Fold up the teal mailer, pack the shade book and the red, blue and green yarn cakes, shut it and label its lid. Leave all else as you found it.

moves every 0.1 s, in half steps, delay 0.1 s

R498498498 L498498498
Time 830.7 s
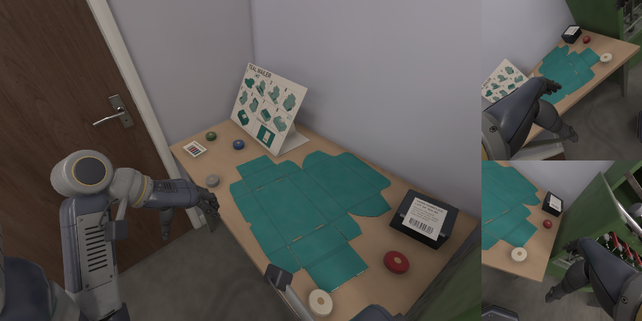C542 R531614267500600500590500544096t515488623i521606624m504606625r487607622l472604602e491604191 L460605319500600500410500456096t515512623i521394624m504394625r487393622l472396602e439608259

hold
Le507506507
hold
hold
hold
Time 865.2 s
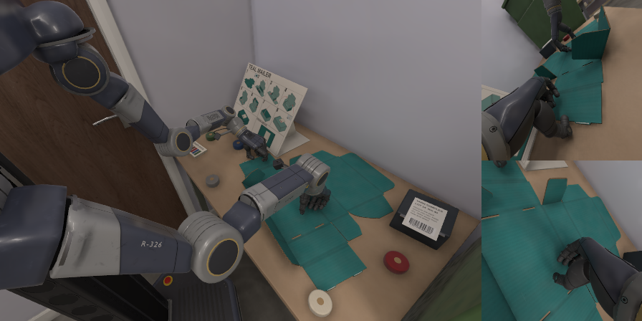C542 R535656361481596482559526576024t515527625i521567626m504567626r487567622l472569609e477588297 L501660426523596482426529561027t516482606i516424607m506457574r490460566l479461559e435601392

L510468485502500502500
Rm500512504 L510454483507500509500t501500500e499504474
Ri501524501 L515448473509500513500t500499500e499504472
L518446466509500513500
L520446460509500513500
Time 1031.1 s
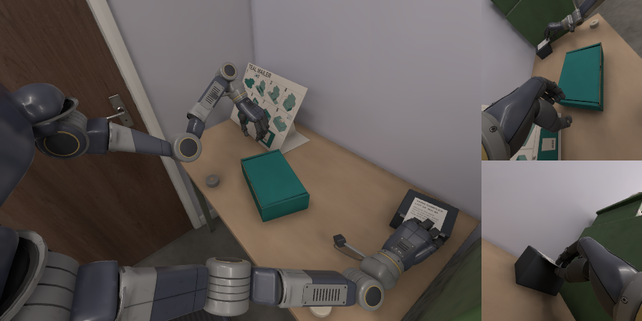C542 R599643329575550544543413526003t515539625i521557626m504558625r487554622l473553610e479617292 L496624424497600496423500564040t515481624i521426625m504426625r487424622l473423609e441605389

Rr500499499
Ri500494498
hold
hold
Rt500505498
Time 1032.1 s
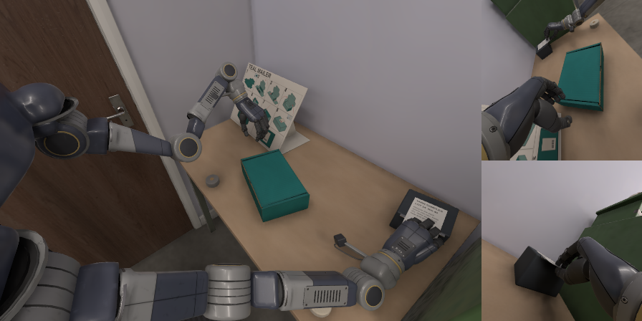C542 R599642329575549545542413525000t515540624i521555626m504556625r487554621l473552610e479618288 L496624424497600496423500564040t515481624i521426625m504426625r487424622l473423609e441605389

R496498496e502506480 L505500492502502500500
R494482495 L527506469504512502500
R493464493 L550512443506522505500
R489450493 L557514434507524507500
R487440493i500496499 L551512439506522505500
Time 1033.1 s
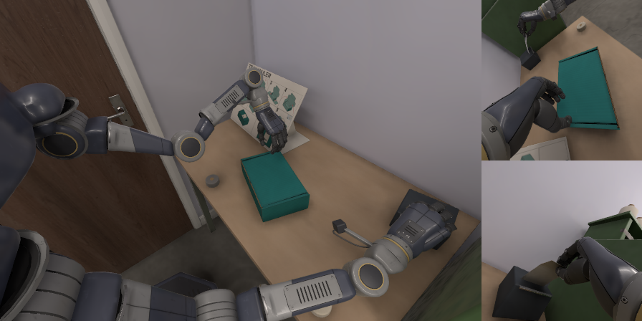C542 R593621327575550544543413526000t515541623i521552625m504556625r488553621l473552610e472627278 L510628410491600502437493577040t515481624i521426625m504426625r487425622l473423609e446600385

R419474540503512494500
R416488549503512494500
R423494548503512494500e439524526
R421502548501514494500e442520520
R414502549501514494500e447516502
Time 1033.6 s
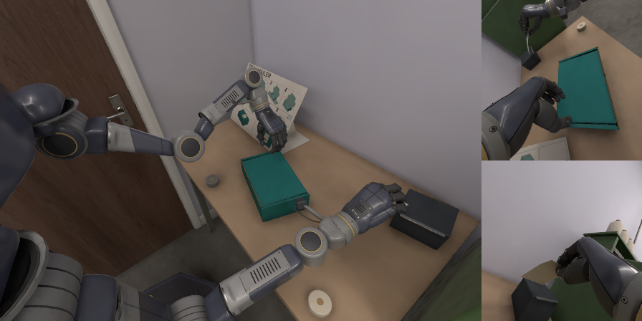C542 R574617338581546536542411520000t515541623i521552625m504556625r488553621l473552610e457635278 L510628410491600502437493577040t515481624i521426625m504426625r487425622l473423609e446600385

R410496553503514492500
R412502553503514494500
R414502553503514494500t501503499m500498499
R414504555501514494500
R412504553501514494500
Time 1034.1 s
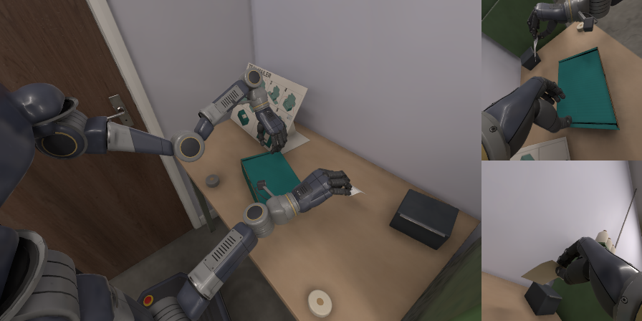C542 R550617352588540525538408512000t515541623i521552625m504556625r488553621l473552610e444638278 L510628410491600502437493577040t515481624i521426625m504426625r487425622l473423609e446600385

R414504553503514494500
R414504553501514494500
R414502553501514494500
R414502551501516494500
R414504553501516494500
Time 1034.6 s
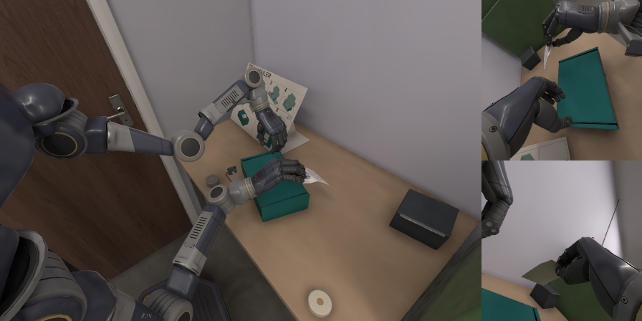C542 R526618367593535514534406506000t515541623i521552625m504555624r488553621l473552610e442638283 L510628410491600502437493577040t515481624i521426625m504426625r487425622l473423609e446600385

R414504553503514494500
R414502551503514494500
R433508545502512498500
R460516538502510504500
R484514522
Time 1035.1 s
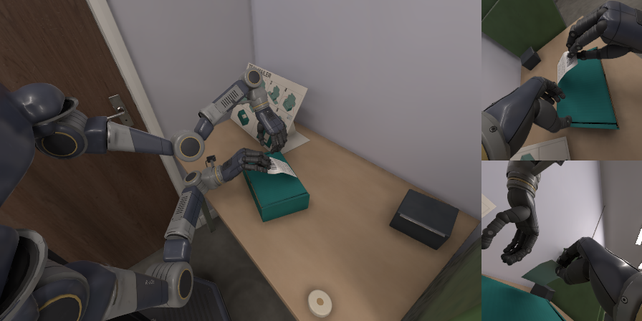C542 R505620381595531503531405501000t515541623i521552625m504555624r488553621l473552610e442633298 L510628410491600502437493577040t515481624i521426625m504426625r487425622l473423609e446600385

R495506506500502502500
hold
hold
R500498498
hold
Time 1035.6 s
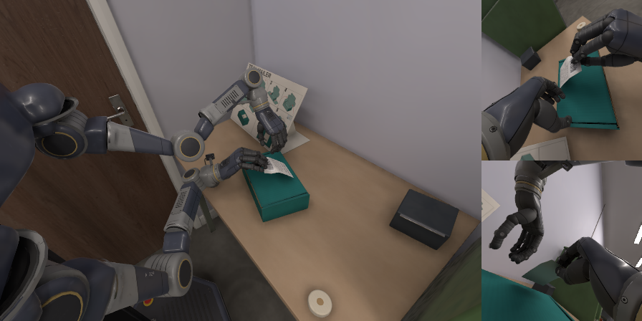C542 R504622383595532501532405500000t515541623i521552625m504555624r488553621l473552610e441631303 L510628410491600502437493577040t515481624i521426625m504426625r487425622l473423609e446600385

hold
L498498496
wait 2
R498510498499500506500
R498522498501498514500
R498526498500498516500
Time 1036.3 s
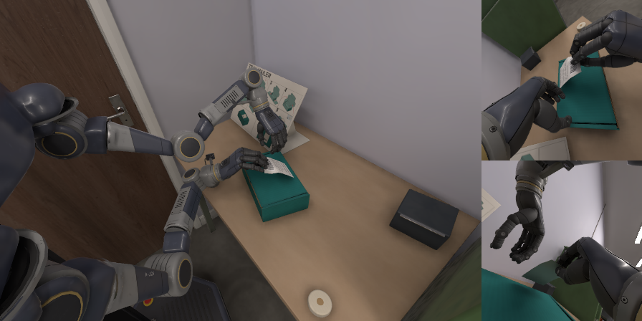C542 R504623383594535501535406501000t515541623i521552625m504555624r488553621l473552610e441631303 L510628410491600502437493577040t515481624i521426625m504426625r487425622l473423609e446600385

R498526498500498516500 L499498494
R492526495501500514500e502502498 L507498471504504500500
R488526495499500512500 L516498445506508499500
R489524493499500510500 L519498434508510499500
R489524493501500508500 L517500433510512501500
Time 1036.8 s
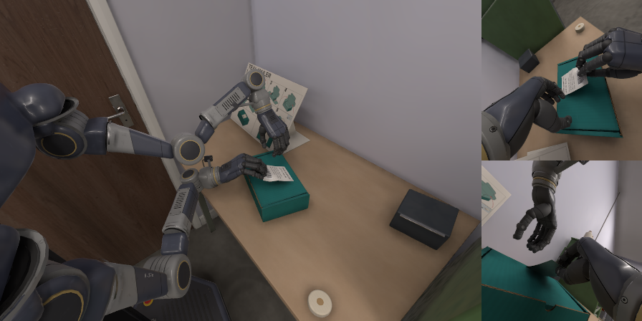C542 R502631383588547502547412501000t515541623i521552625m504555624r488553621l473552610e440632302 L512628404492600505439491579040t515481624i521426625m504426625r487425622l473423609e447601382

R490526495 L510510443508510501500
R492526497 L505522454506506499500
R496516498 L497534474502504498500
R498504498 L489540489500502500500
Rt500504499i500498499 L492534495
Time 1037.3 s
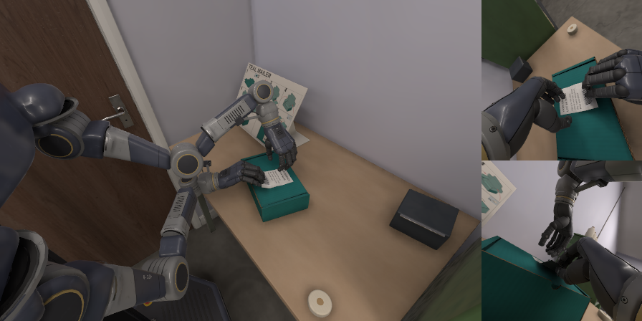C542 R500637382587550502550413501000t515541623i521552625m504555624r488553621l473552610e439632301 L514632391492599512445486583040t515481624i521426625m504426625r487425622l473423609e446605374

L496528498
L498526498
L498522500e498504496
Ri500498500 L498520502
Ri500499500
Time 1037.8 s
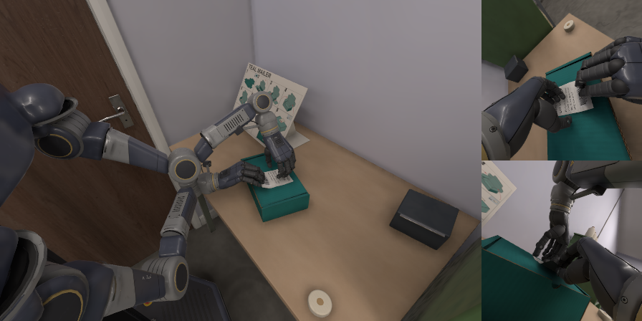C542 R500638382587550502550413501000t515540624i521552625m504555624r487554621l473552610e439632301 L514639391493599511445487583039t515481624i521427625m504426625r487425622l473423609e444609373

Li500497501
hold
Rt500504499 Li499496501m500498501
Rt500501500r500499500 Li499495502
Rt500499500i500501500m500501500r500501500l500501500 Lm499498501
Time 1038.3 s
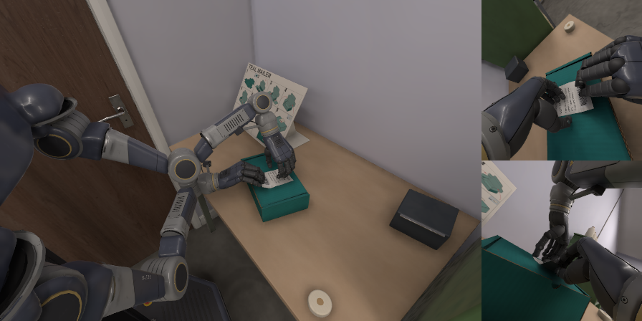C542 R500638382587550502550413501000t515540624i521552625m504555624r487554621l473552610e439632302 L514639390494599510446488583038t515481624i521428624m504427625r487425622l473423609e444608373

Rt500498500i500503500m500503500r500502500l500503500 Li499494502
Rt500497499i500504500m500504500r500504500l500504500
Rt500496499i500505500m500505500r500505500l500505500 Li499493501
Rt500496500i500507501m500503501r500505500l500506500 Lm500498501
Rt500496500i500505500m500502501l500505500 Li499492501
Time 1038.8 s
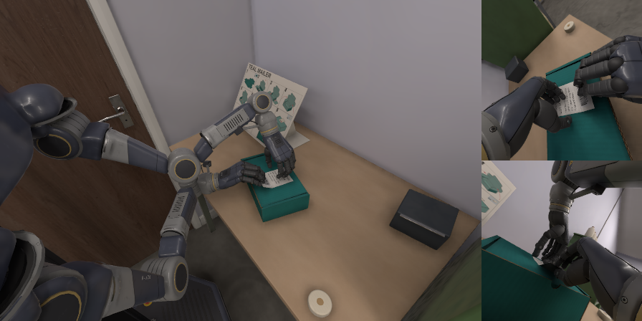C542 R500637381587550502550413501007t515535624i521556625m504559624r487558622l473556610e439632302 L514639390494599510446488583039t515481624i521428625m504426625r487425622l473423609e444608373

Ri500503500l500506500
R496498500t500498500 Li499492501
R492498499 Li499491501
R488498499t500501500
R486498499
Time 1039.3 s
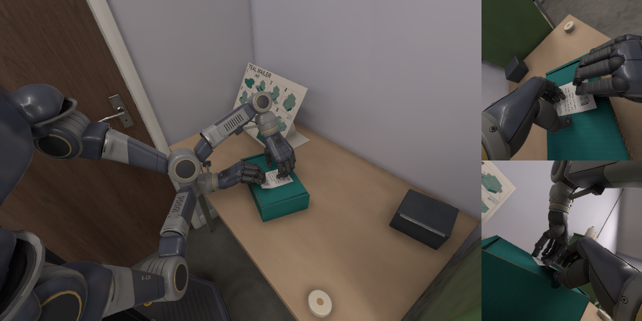C542 R500637381587550502550413501016t515530625i521561625m504561625r487562622l473563610e439632301 L514639391494599510446488583039t515481624i521428625m504426625r487425622l473423609e444608373

R486496499m500501500
R484496498t498502499 Li500492500m500498500
R482496498
R482496498 Li500492501
Rt497502499
